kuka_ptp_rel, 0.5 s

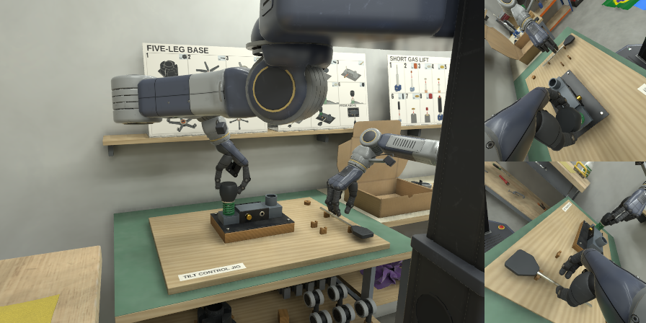R joints 35 53 -71 69 84 -82 -76, 486 -104 71, 0 -1 -100, -19 98 0, 21, tips 15 29 124, 23 65 125, 6 65 125, -10 41 66, -21 39 59. L joints 51 85 -95 77 106 -72 -61, 506 247 158, -2 25 -97, -11 96 25, 48, tips 15 -15 125, 24 -77 126, 6 -78 125, -10 -42 56, -22 -42 51. Torso joints 604. Base. Camera -419 366 448, 96 -16 -22, -17 -99 1

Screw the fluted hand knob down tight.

R: PTP_REL {A1 0.06, A2 0.01, A3 0.01, A4 0.16, A5 -0.02, A6 -0.05, A7 0.11}
L: PTP_REL {A1 -11.07, A2 1.06, A3 -0.90, A4 -10.38, A5 0.97, A6 -21.48, A7 -58.82}
L: GRIP(33.8)
L: SET_thumb({thumb_x -2.1, thumb_y 26.0, thumb_z 8.0})
L: SET_index({index_x 1.4, index_y -13.6, index_z 2.6})
L: SET_middle({middle_x 0.2, middle_y -13.6, middle_z 4.5})
L: SET_ring({ring_x -0.4, ring_y -1.1, ring_z -0.7})
